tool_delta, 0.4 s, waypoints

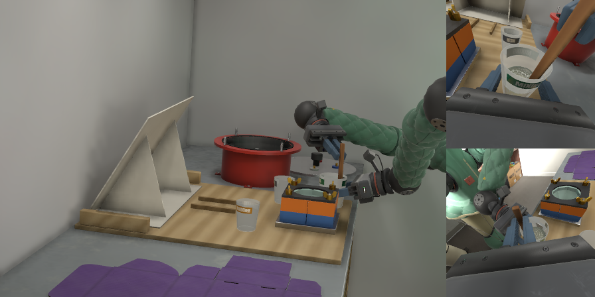R 352 423 2022, 34 37 -86, -93 -1 -38, 11. L 331 524 1993, -89 32 31, 33 0 94, 68. Base. Camera 576, 1 21 98, 100 -7 0

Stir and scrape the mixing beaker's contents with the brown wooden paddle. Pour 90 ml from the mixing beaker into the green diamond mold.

R506540520501501501489 L500499502500500500496 B500500499
